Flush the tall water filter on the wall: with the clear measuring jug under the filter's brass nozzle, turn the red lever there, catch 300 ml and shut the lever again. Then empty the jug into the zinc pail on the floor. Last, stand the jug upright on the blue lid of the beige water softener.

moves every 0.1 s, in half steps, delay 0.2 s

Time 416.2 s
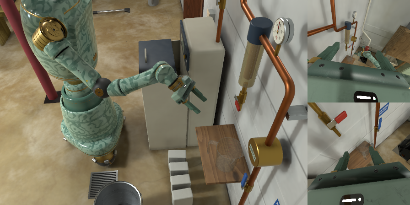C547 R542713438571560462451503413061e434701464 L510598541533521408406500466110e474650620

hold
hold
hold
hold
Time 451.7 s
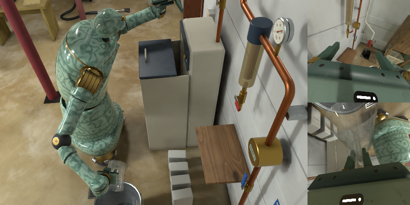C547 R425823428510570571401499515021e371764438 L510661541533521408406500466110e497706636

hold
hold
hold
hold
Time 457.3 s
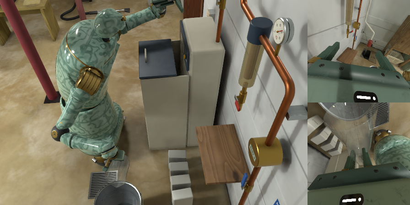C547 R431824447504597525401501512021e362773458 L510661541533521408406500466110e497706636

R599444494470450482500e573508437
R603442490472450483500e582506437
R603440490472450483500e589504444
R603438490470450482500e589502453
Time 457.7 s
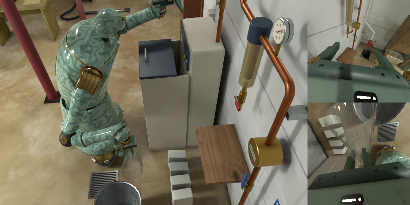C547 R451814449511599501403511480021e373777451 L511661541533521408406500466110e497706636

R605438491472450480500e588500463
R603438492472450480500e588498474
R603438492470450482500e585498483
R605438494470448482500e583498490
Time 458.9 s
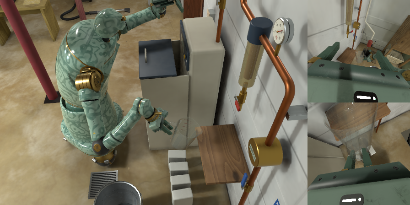C547 R506766455564577497492502400021e421769432 L510661541533521408406500466110e497706636

R481378574506442480500e534450472
R478380576506442480500e541448479
R476388586506442480500e551450488
R472400599506442483500e565454500
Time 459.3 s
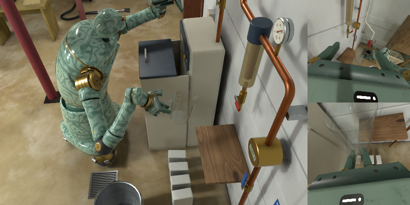C547 R504744468569569523529503404021e426762427 L511661541533521408406500466110e497706636

R472422616507442487500e576464517
R472440630508442491500e588474534
R474460637508446494500e591486550
R474476640508450497500e591496567
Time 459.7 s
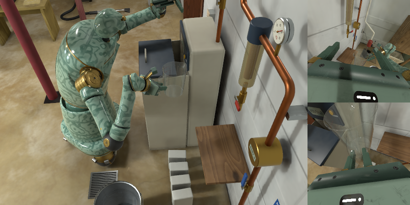C547 R498726490559561553566501425021e439752426 L511661541534521408406500466110e497706636

R474490637507454499500e585506579
R477500632507456499500e574514587
R485514609506464500500e553526583
R493526583504472499500e531534573
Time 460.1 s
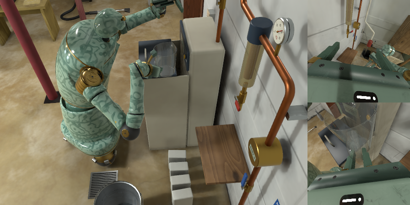C547 R493722519537558573588501453021e457750439 L510661541533521408406500466110e497706636

R497528557503482500500e514534556
R502522535503490500500
R500510517503494500500
hold
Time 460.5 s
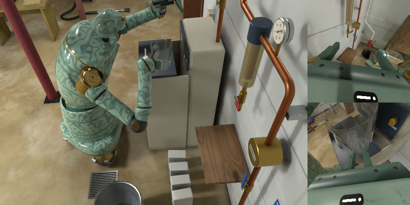C547 R492728535524557579595502470021e465756453 L511661541533521408406500466110e497706636

hold
hold
hold
R497498500500500500500
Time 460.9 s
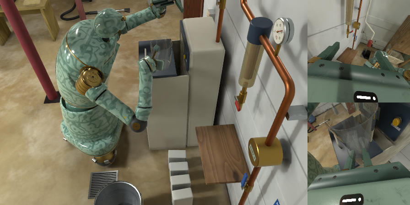C547 R492729536522556580596502472021e465758456 L510661541533521408406500466110e497706636

R497502500
R499512501499500499500
R499518501
R499516501
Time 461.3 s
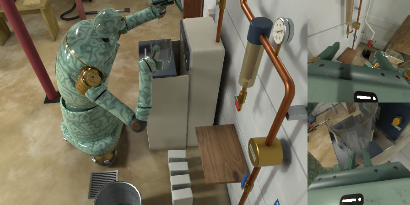C547 R492729536522556580596502472021e465758456 L510661541533521408406500466110e497706636

R499514501500500500500
R497512500
R497508500
hold
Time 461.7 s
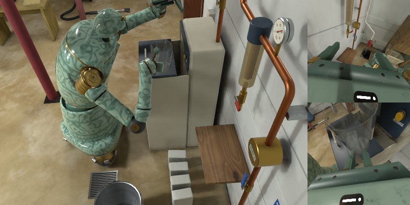C547 R492733536522557579596502472021e463761456 L510661541533521408406500466110e497706636

hold
R499502501499500501539
hold
hold
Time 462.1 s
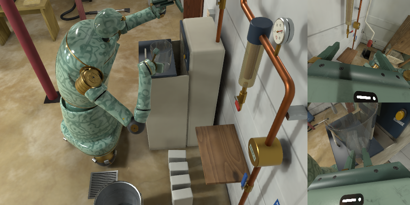C547 R492734536523556579596501471027e462762456 L510661541533521408406500466110e497706636

R500498500499500501500
R497496497
R494490486
R490478473
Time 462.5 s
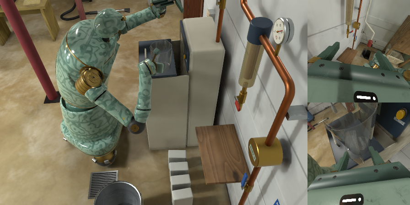C547 R492734536523557579596502471060e463762456 L510661541533521408406500466110e497706636

R486466458
R483458446e490466453
R483456444e487464453
R484460448e487466456
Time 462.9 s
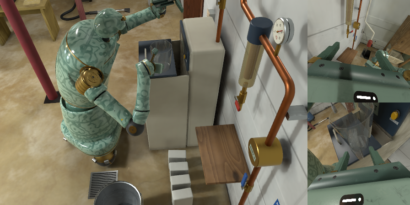C547 R490729529523557579596502471060e462758451 L510661541533521408406500466110e497706636

R487470462
R491480475
R494488489
hold
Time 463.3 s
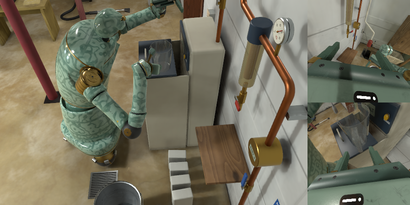C547 R487722520523557579596502471060e459751442 L511661541533521408406500466110e497706636

hold
hold
hold
hold
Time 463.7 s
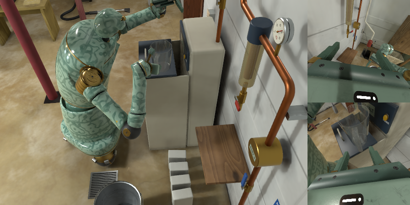C547 R487721519523557579596502471060e459750440 L510661541533521408406500466110e497706636

hold
hold
hold
hold
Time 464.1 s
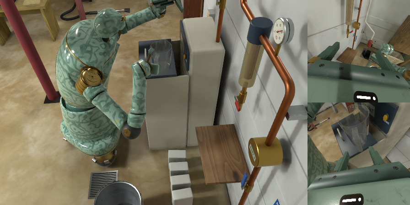C547 R487721519523557579596502471060e459750440 L510661541533521408406500466110e497706636

hold
hold
hold
hold
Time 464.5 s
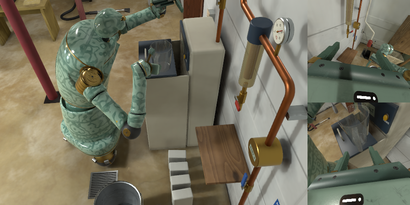C547 R487721519523557579596502471060e459750440 L510661541533521408406500466110e497706636

hold
hold
hold
hold
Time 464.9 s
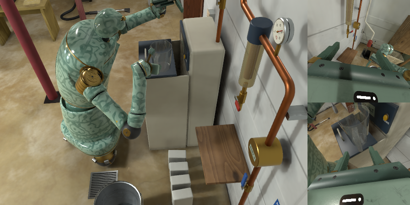C547 R487721519523557579596502471060e459750440 L510661541533521408406500466110e497706636

done
